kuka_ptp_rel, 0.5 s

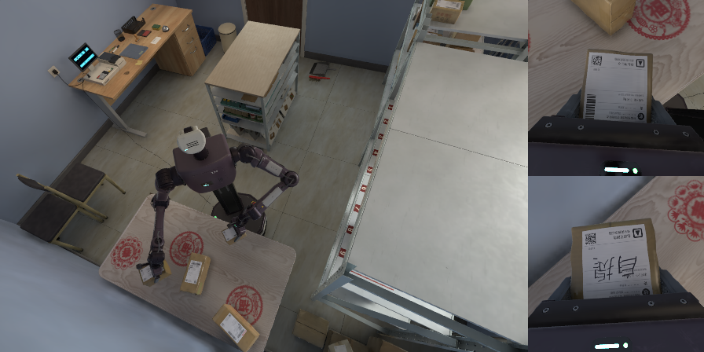R joints -12 27 17 106 -3 -89 73, 413 -526 187, 10 -51 -85, -98 -19 0, 102. L joints 42 45 -80 116 -43 -25 54, 341 -12 150, 10 -56 -83, -98 -17 -1, 83. Torso joints 802. Base. Camera 885 157 1748, -48 9 -87, 32 94 -8

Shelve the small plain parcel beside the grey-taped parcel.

R: PTP_REL {A1 -5.34, A2 -3.60, A3 -2.90, A4 13.40, A5 -13.61, A6 1.51, A7 0.00}
R: GRIP(92.0)
L: PTP_REL {A1 1.90, A2 14.38, A3 6.62, A4 4.49, A5 1.48, A6 1.91, A7 13.76}
L: GRIP(74.1)
